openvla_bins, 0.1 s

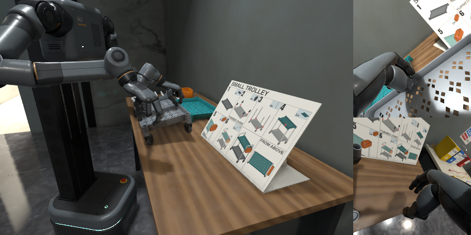R -101 5 679, -1 94 35, 90 16 -40, 50, tips 16 13 123, 27 80 125, 6 80 125, -13 40 66. L 1 -74 1028, 19 90 40, -95 27 -17, 0, tips 17 -44 122, 24 -58 124, 6 -58 124, -14 -43 56. Base. Camera 413, 0 -94 -35

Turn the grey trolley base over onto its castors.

128 128 128 128 128 128 133 128 128 128 128 128 128 128 128 128 128 128 128 129 132 130 128 128 128 0 128 128 128 128 128 128 128 128 128 128 128 128 128 128 128
